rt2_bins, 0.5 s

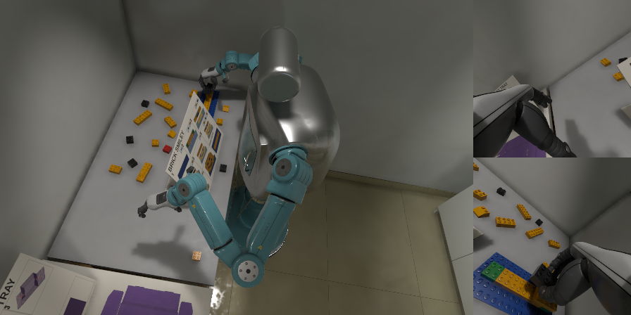R 247 -487 113, -1 0 -100, 91 -41 -1, 26, tips 16 25 124, 20 67 125, 4 66 126. L 463 233 243, -1 0 -100, -100 0 1, 96, tips 15 12 123, 21 -106 124, 4 -106 125. Base. Camera 368 666 1232, -16 -53 -83, -99 12 11

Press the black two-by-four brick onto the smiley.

0 131 140 101 127 127 155 224 127 127 128 128 128 128 128 128 128 128 128 128 128 128 128 0 128 128 128 128 128 128 128 128 128 128 128 128
